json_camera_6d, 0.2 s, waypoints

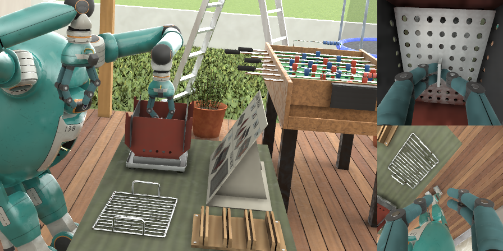R -276 -64 1448, -7 95 29, -75 15 -65, 24, tips 0 -21 145, 12 20 146, -12 20 146. L -97 -16 2017, -3 96 29, -100 -4 3, 0, tips 0 8 145, 12 -9 146, -12 -9 146. Base. Camera 708, 7 -96 -29
{"right": {"position": [-0.276, -0.064, 1.448], "rotation": [0.662, 0.260, -0.703, -0.747, 0.147, -0.649], "gripper": 0.024, "thumb": [0.000, -0.021, 0.145], "index": [0.012, 0.020, 0.146], "middle": [-0.012, 0.020, 0.146]}, "left": {"position": [-0.097, -0.016, 2.017], "rotation": [-0.042, 0.287, -0.957, -0.999, -0.037, 0.033], "gripper": 0.000, "thumb": [0.000, 0.008, 0.145], "index": [0.012, -0.009, 0.146], "middle": [-0.012, -0.009, 0.146]}, "base": [0.000, 0.000, 0.000]}

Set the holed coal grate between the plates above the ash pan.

{"right": {"position": [-0.277, -0.064, 1.447], "rotation": [0.662, 0.260, -0.703, -0.747, 0.147, -0.649], "gripper": 0.025, "thumb": [0.000, -0.021, 0.146], "index": [0.012, 0.020, 0.146], "middle": [-0.012, 0.020, 0.146]}, "left": {"position": [-0.097, -0.009, 2.020], "rotation": [-0.042, 0.286, -0.957, -0.999, -0.036, 0.033], "gripper": 0.000, "thumb": [0.000, -0.015, 0.132], "index": [0.012, 0.011, 0.135], "middle": [-0.012, 0.010, 0.137]}, "base": [0.000, 0.000, 0.000]}
